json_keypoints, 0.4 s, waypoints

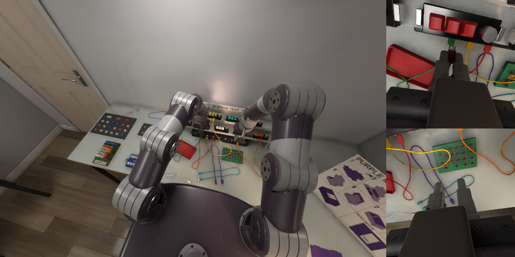R 481 -138 226, 7 1 -100, -1 -100 -1, 23. L 558 85 117, 8 0 -100, 0 -100 0, 11. Base. Camera 15 16 904, 57 13 -81, 22 -97 0
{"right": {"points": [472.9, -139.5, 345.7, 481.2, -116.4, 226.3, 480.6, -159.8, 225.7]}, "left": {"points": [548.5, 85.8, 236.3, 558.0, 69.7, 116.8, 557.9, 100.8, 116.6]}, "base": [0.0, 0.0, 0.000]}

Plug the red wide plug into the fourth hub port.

{"right": {"points": [473.1, -139.7, 345.6, 481.3, -116.5, 226.1, 480.7, -159.9, 225.6]}, "left": {"points": [559.6, 83.4, 236.5, 569.2, 72.9, 116.9, 569.1, 93.0, 116.8]}}
